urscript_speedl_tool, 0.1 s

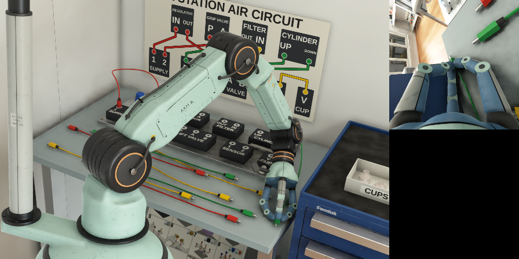R 273 921 1186, -12 57 -81, 8 82 57, 3, tips 0 -7 142, 11 1 143, -11 0 143. Base. Camera 934, 3 49 87, 100 -6 0

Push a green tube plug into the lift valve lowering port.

speedl(in_tool([0.000, 0.000, 0.000, 0.00, 0.00, 0.00]), a=5)
rq_move(230)
set_thumb([0.000, 0.000, 0.000])
set_index([-0.012, -0.004, -0.015])
set_middle([0.010, 0.000, -0.020])
set_base([0.000, 0.000, 0.00])
